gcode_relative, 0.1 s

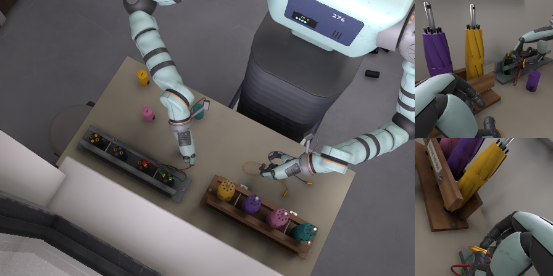R 498 -155 96, 9 11 -99, 81 57 14, 0, tips 15 30 90, 16 47 91, 6 37 55. L 410 44 110, -18 -68 -71, -97 26 0, 8, tips 15 -25 90, 15 -54 91, 5 -36 62. Base. Camera 754 12 1312, -26 -12 -96, -48 88 2

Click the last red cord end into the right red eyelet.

T1 G91 G1 X7.3 Y-10.7 Z5.6 A-2.9 B-2.7 C0.3 S0.0
T2 G91 G1 X0.0 Y0.0 Z0.0 A0.0 B0.0 C0.0 S8.6
